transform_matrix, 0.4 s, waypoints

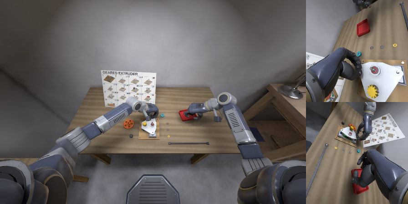R 481 -250 127, 0 1 -100, 33 94 1, 11, tips 17 28 106, 17 66 108, 7 44 74, -10 40 66, -22 39 60. L 526 0 72, 0 0 -100, -55 83 0, 17, tips 14 -30 124, 24 -61 126, 6 -62 125, -10 -40 59, -21 -40 54. Base. Head 0 50. Camera 111 -1 733, 64 0 -77, 0 -100 0
right matrix: -0.943 0.332 0.000 0.481 0.332 0.943 0.006 -0.250 0.002 0.006 -1.000 0.127; gripper: 0.011; thumb: 0.017 0.028 0.106; index: 0.017 0.066 0.108; middle: 0.007 0.044 0.074; ring: -0.010 0.040 0.066; little: -0.022 0.039 0.060
left matrix: -0.832 -0.554 -0.004 0.526 -0.554 0.832 0.000 0.000 0.003 0.002 -1.000 0.072; gripper: 0.017; thumb: 0.014 -0.030 0.124; index: 0.024 -0.061 0.126; middle: 0.006 -0.062 0.125; ring: -0.010 -0.040 0.059; little: -0.021 -0.040 0.054
base: 0.000 0.000 0.000
head: 0.000 0.873

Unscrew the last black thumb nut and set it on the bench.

right matrix: -0.943 0.332 0.000 0.480 0.332 0.943 0.007 -0.250 0.002 0.006 -1.000 0.127; thumb: 0.017 0.028 0.107; index: 0.017 0.066 0.107; little: -0.021 0.039 0.060
left matrix: -0.236 -0.972 -0.005 0.527 -0.972 0.236 0.002 0.002 -0.001 0.005 -1.000 0.071; gripper: 0.002; thumb: 0.017 -0.041 0.121; index: 0.023 -0.055 0.124; middle: 0.006 -0.057 0.123; ring: -0.010 -0.041 0.058; little: -0.021 -0.041 0.052
